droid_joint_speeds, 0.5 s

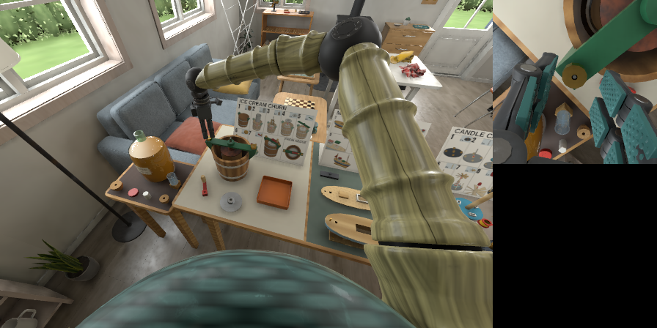R joints 110 2 60 77 118 68 137, 787 190 1003, 0 1 -100, -95 -31 0, 44. Torso joints 689. Base. Head 1 49. Camera 128 1 1534, 66 1 -75, 2 -100 0

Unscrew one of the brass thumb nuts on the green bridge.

[-0.06, -0.02, -0.03, -0.01, -0.03, -0.05, 0.01, 0.60, 0.000, 0.000, 0.000, 0.000, 0.00, 0.00]
